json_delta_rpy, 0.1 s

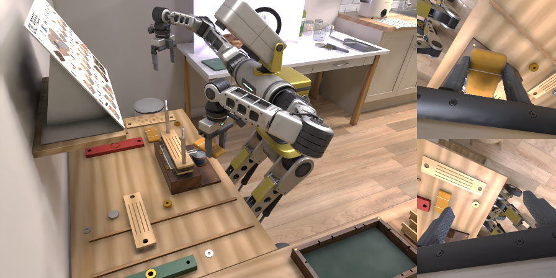R 360 -350 1055, 0 0 -100, -79 -61 0, 110. L 341 233 967, 0 0 -100, 90 43 0, 52. Base. Camera 650 957 1539, -30 -77 -56, -94 35 2

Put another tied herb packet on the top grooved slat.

{"left": {"position": {"x": 2.8, "y": -12.9, "z": 4.6}, "rotation": {"roll": 0.2, "pitch": 0.1, "yaw": -4.6}, "grip": 0.43}}
